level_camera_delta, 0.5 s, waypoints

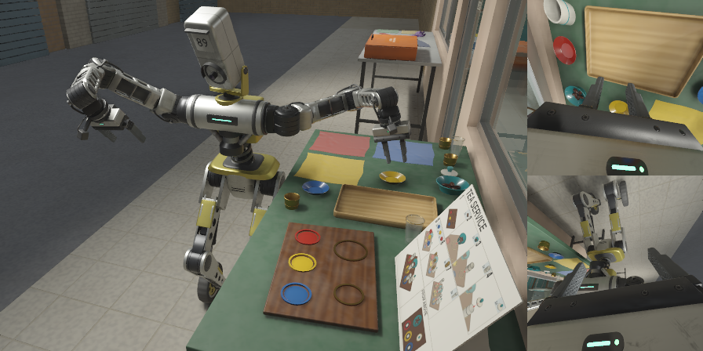R -432 490 1222, 34 81 49, -91 14 39, 110. L 440 569 1243, 27 96 -9, -88 29 39, 40. Base. Camera 755, 0 45 89, 100 0 0

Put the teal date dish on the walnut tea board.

R500500500 L622543555498434484500 B500500500
